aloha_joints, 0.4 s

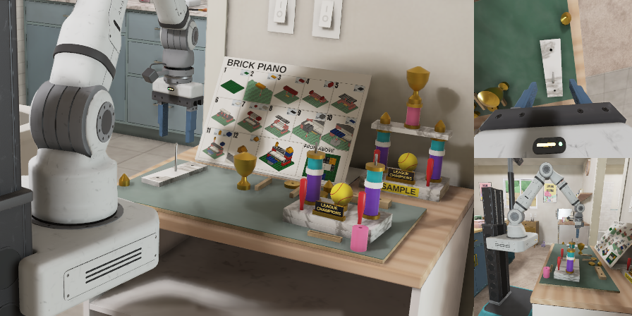R joints -19 29 110 0 41 19, 532 164 109, 1 0 -100, 0 100 0, 65. Torso joints 485. Base. Camera -814 -917 568, 79 54 -28, 57 -82 5
[-0.334, 0.506, 1.920, 0.001, 0.707, 0.332, 0.59, 0.485, 0.000, 0.000, 0.000]

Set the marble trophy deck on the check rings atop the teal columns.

[-0.334, 0.547, 1.929, 0.001, 0.657, 0.332, 0.59, 0.485, 0.000, 0.000, 0.000]
